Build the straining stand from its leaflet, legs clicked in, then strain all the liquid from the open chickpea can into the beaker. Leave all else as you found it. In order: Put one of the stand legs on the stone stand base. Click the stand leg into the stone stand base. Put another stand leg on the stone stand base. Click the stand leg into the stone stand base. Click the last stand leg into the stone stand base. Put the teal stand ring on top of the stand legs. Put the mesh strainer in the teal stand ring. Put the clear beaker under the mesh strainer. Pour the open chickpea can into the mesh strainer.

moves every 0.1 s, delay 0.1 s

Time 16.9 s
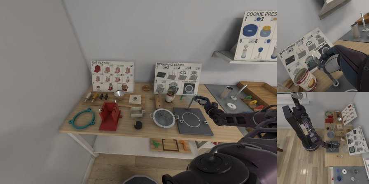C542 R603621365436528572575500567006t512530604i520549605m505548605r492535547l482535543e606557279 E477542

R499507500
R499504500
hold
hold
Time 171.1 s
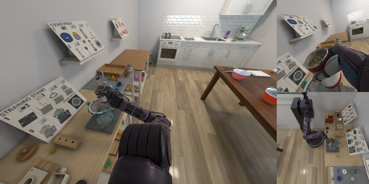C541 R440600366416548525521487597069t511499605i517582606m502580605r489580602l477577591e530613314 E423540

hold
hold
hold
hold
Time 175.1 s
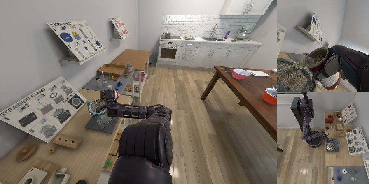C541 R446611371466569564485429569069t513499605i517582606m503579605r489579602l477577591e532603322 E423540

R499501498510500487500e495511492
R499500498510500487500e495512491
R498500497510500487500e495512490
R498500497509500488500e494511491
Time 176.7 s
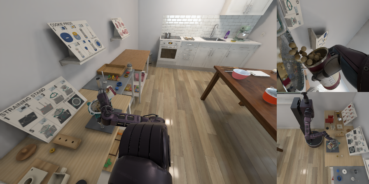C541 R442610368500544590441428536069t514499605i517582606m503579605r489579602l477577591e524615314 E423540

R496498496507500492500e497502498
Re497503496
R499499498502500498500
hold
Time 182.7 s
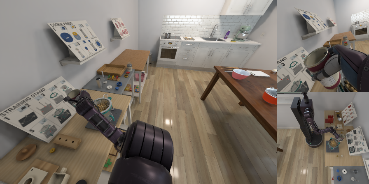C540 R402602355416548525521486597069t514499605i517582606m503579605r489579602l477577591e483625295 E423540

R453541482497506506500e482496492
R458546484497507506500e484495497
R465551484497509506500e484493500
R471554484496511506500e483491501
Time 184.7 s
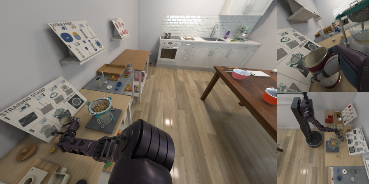C540 R376651341418538544547500588076t515494605i518586605m503581605r489581602l477578591e463619287 E423540

Rt498485492i499515491m500515496r500515496
Rt498489494i500511493m500510497
Rt500497498i500502498l500505496
Rt502501501
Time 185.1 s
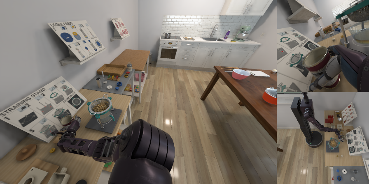C540 R376651341418538543547500588080t512481598i517599598m503597602r489596598l477592583e463619286 E423540

Rt501502501l499503498
Rt501500501l499502499
R502499498t499500500l499502498
R510496494
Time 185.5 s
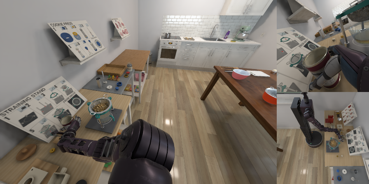C540 R376651341418538543547500588080t514482600i517597600m503597602r489597598l476594582e463619286 E423540

R519491489
R529485484
R533479482
R532470483
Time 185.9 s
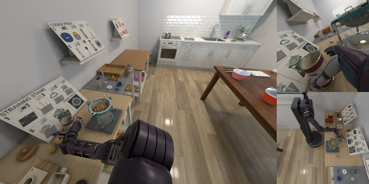C540 R383648337418538543547500588080t513483600i517597600m503597602r489597598l476594581e471624285 E423540

R528460485
R522451487e520507497
R518447490e511503500
R513451492e504501502
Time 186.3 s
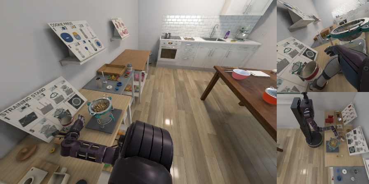C540 R393632332418538543547500588080t513483600i517597600m503597602r489597598l476594581e482629281 E423540

R510462494
R506477496
hold
R500498499
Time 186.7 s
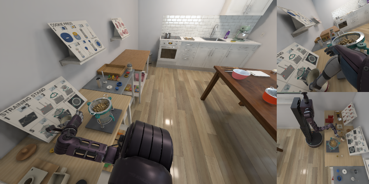C540 R397620330418538543547500588080t513483600i517597600m503597602r489597598l476594581e483629282 E423540

hold
hold
R500499485500497500500
R500499470500493500500
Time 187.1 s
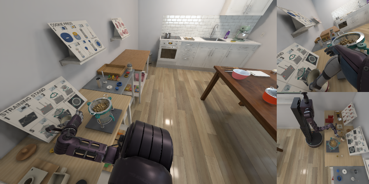C540 R396620330418538543547500588080t513483600i517597600m503597602r489597598l476594581e483629282 E423540

R500500454500489501500
R499499447500487501500e515505485
R499500450500488501500
R499500460501490500500
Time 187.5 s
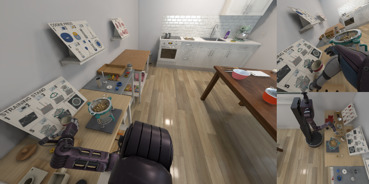C540 R396620313413537532534500594080t513483600i517597600m503597602r489597598l476594581e487631276 E423540

R500500476
R500500488500497500500
hold
hold
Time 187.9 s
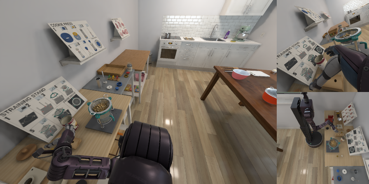C540 R396620305411537526527500596080t513483600i517597600m503597602r489597598l476594581e490632273 E423540

hold
hold
hold
hold
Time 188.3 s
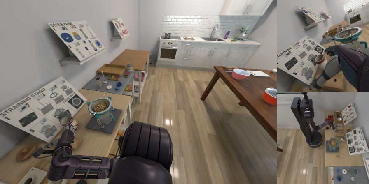C540 R396620305411537525527500596080t513483600i517597600m503597602r489597598l476594581e490632273 E423540

hold
hold
hold
hold
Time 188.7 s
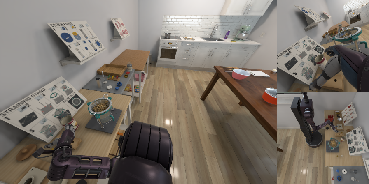C540 R396620305411537525527500596080t513483600i517597600m503597602r489597598l476594581e490632273 E423540

hold
hold
hold
hold
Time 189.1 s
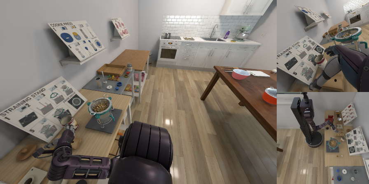C540 R396620305411537525527500596080t513483600i517597600m503597602r489597598l476594581e490632273 E423540

hold
hold
hold
hold
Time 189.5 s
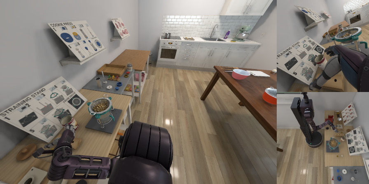C540 R396620305411537525527500596080t513483600i517597600m503597602r489597598l476594581e490632273 E423540

done
